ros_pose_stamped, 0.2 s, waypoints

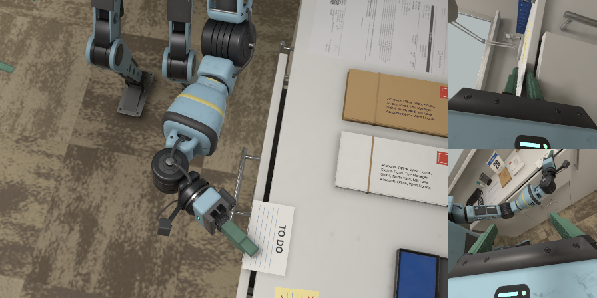R 433 -22 225, -7 84 -54, 90 -19 -40, 110. L 665 405 4, 56 83 0, 0 0 -100, 19. Camera 841 394 945, -35 -7 -93, -19 98 0
right_pose: {position: {x: 0.4329, y: -0.0216, z: 0.2251}, orientation: {x: -0.737, y: -0.479, z: -0.228, w: 0.420}}
right_gripper: {position: 0.1100}
left_pose: {position: {x: 0.6655, y: 0.4048, z: 0.0040}, orientation: {x: -0.677, y: 0.208, z: -0.208, w: 0.675}}
left_gripper: {position: 0.0185}

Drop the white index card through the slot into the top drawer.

right_pose: {position: {x: 0.4329, y: -0.0215, z: 0.2252}, orientation: {x: -0.737, y: -0.479, z: -0.228, w: 0.420}}
left_pose: {position: {x: 0.6650, y: 0.4047, z: 0.0041}, orientation: {x: -0.678, y: 0.208, z: -0.209, w: 0.674}}
